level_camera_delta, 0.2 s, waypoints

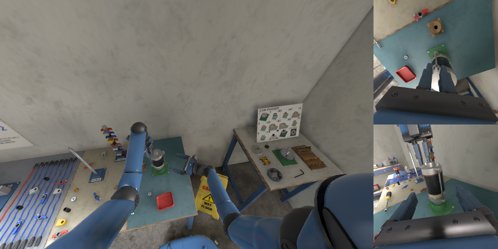R -75 776 442, -94 9 33, 33 0 94, 94. L -243 718 467, 0 100 0, 40 0 92, 21. Base. Camera 939, 0 70 71, 100 0 0

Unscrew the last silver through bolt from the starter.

L500499500500535500479 B500500500
